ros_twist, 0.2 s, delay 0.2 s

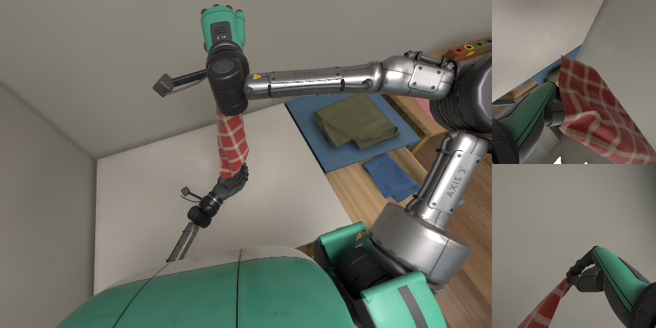R 530 -128 1428, 73 -15 -67, 66 -13 74, 0, tips 15 43 124, 22 51 126, 8 51 125, -13 47 122, -28 49 109. L 463 -103 1052, 35 -62 70, -40 57 71, 0, tips 16 -44 125, 22 -51 126, 5 -48 126, -12 -47 122, -28 -49 109. Base. Camera 45 -63 1714, 51 -8 -86, -30 -95 -9

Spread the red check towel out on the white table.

right_twist: {linear: {x: 0.000, y: -0.021, z: -0.009}, angular: {x: 0.01, y: -0.01, z: 0.08}}
right_gripper: {position: 0.000}
right_thumb: {thumb_x: 0.000, thumb_y: 0.000, thumb_z: 0.000}
right_index: {index_x: 0.000, index_y: 0.000, index_z: 0.000}
right_middle: {middle_x: 0.000, middle_y: 0.000, middle_z: 0.000}
right_ring: {ring_x: 0.000, ring_y: 0.000, ring_z: 0.000}
right_little: {little_x: 0.000, little_y: 0.000, little_z: 0.000}
left_twist: {linear: {x: -0.009, y: 0.064, z: 0.018}, angular: {x: 0.47, y: -0.25, z: 0.12}}
left_gripper: {position: 0.000}
left_thumb: {thumb_x: 0.000, thumb_y: 0.000, thumb_z: 0.000}
left_index: {index_x: 0.000, index_y: 0.000, index_z: 0.000}
left_middle: {middle_x: 0.000, middle_y: 0.000, middle_z: 0.000}
left_ring: {ring_x: 0.000, ring_y: 0.000, ring_z: 0.000}
left_little: {little_x: 0.000, little_y: 0.000, little_z: 0.000}
cmd_vel: {linear: {x: 0.000, y: 0.000}, angular: {z: 0.00}}
